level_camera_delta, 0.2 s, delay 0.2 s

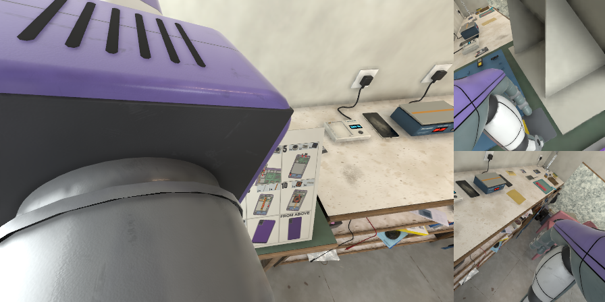R 291 130 16, 0 100 0, 94 0 34, 96, tips 15 -12 123, 21 106 124, 4 106 125, -13 107 122. L -212 463 308, 2 98 -22, -100 1 -4, 20, tips 15 -23 125, 15 -72 126, 6 -43 70, -10 -41 62. Base. Head 70 50. Camera 1384, 0 76 65, 100 0 0

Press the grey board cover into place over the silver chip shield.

R500500500 L453502466500500500497t500498500i500502500m500500500r500500500 B500500500
